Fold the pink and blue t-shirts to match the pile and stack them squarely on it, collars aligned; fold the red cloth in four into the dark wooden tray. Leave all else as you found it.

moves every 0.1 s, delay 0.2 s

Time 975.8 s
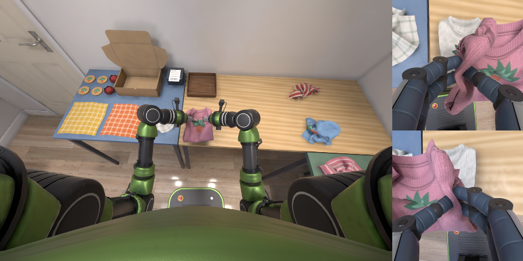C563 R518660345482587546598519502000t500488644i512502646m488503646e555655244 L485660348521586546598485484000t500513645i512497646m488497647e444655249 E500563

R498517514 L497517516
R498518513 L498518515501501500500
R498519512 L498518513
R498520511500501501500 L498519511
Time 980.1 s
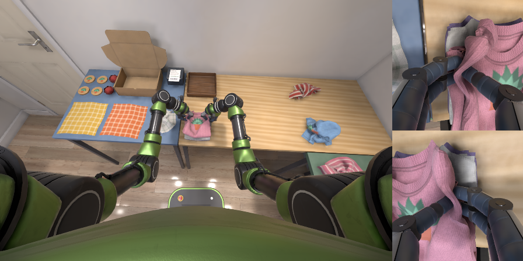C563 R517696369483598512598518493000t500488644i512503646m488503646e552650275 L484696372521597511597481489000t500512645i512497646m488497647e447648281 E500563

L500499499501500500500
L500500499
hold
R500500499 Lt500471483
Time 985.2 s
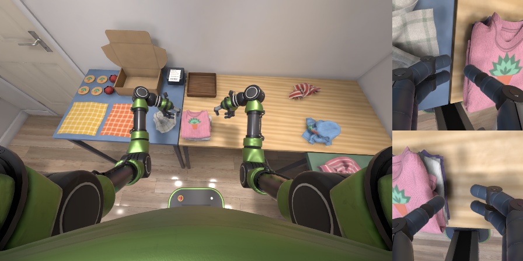C563 R536680367482598512598518494032t500475645i512524646m488524646e557650276 L467690372537593505593464495014t500516645i512484646m488484646e440646284 E500563

L503520497497498497500t500496500i500504500m500504500
L502518498497498497500t500496500i500504500m500504500
L501514498t500496500i500504500m500504500
Lt500496500i500504500m500504500
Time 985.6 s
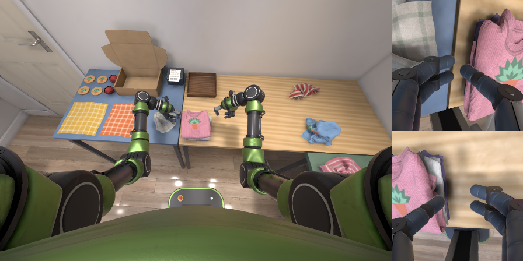C563 R536680367482598512598518494032t500475645i512524646m488524646e557650276 L468697371541591502591459498005t500511645i512488646m488489646e439646285 E500563

Lt500496500i500504500m500504500
Li500504500m500504500
L501500499t500493497i500505498m500505498
Lt500484491i500512494m500513494
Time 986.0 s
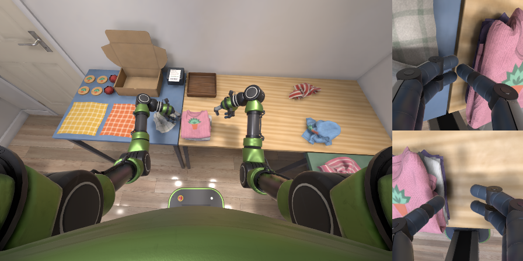C563 R536680367482598512598518494032t500475645i512524646m488524646e557650275 L468701371542591500591458500000t500507645i512493646m488493646e439646285 E500563

Lt500475484i500520489m500520489
Lt500482490i500514493m500514493
L502499499t500490495i500508497m500508496
L505499499t500498499i500502499m500503499
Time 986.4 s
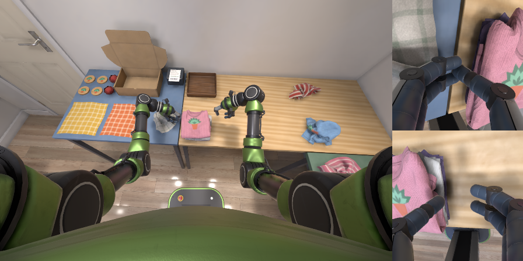C563 R536680367482598512598518494032t500475645i512524646m488524646e557650276 L468701371542591500591458500000t500501643i512497645m488497645e439646285 E500563

L508499499t500502501i500498501m500499501
L510500499m500499500
L510500499499500500500t500501500
L511500499
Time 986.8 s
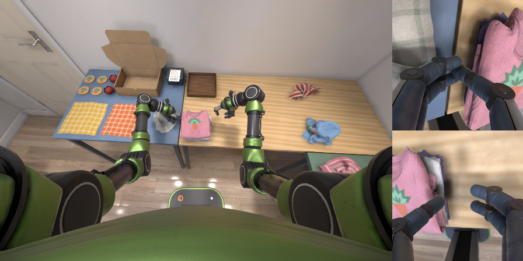C563 R536680367482598512598518494032t500475645i512524646m488524646e557650276 L470701371542591501591458500000t500503644i512496646m488496646e440646285 E500563

L511500499
L511500499t500490495i500508496m500508496
L510500499t500480488i500516492m500516492
L510499499t500476483i500520488m500521488
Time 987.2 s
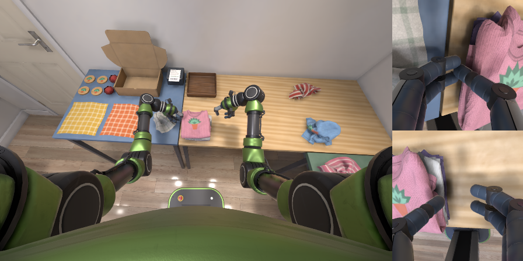C563 R536680367482598512598518494032t500475645i512524646m488524646e557650276 L473701371542591500591458500000t500504644i512495646m488495646e441646285 E500563

L508499499t500478485i500519489m500520489
L506499499
hold
hold
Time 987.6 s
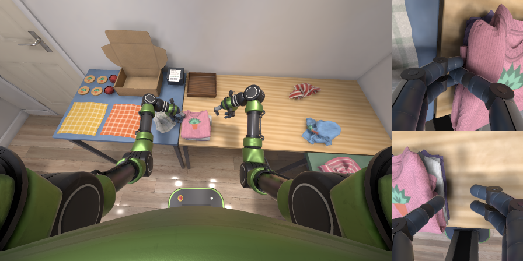C563 R536680367482598512598518494032t500475645i512524646m488524646e557650276 L476701371542591500591458500000t500498641i512498644m488499644e442646285 E500563

hold
hold
R495499502t500498500i500502500m500502500
R490500504499499499500
R482501508498499499500
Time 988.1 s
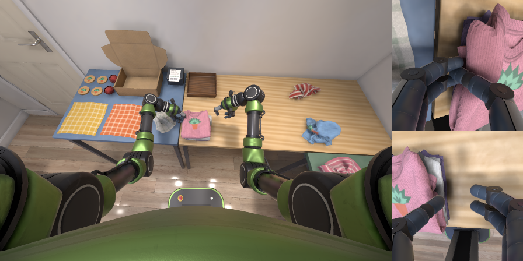C563 R536680367482598512598518494032t500475645i512524646m488524646e557650276 L477701371542591500591458500000t500498641i512499644m488499644e442646285 E500563

R477503511497498499500
R473505512497498499500
R473506512497497499500
R474507512497497499500
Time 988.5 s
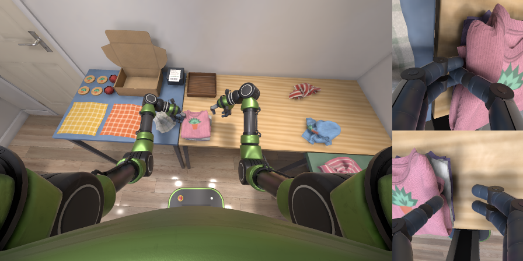C563 R531681370483598510598517495036t500473645i512526646m488526647e556649279 L477701371542591500591458500000t500498641i512499644m488499644e442646285 E500563

R475509510496497499500
R476512510496498499500
R476516509496498499500
R480519508497497499500
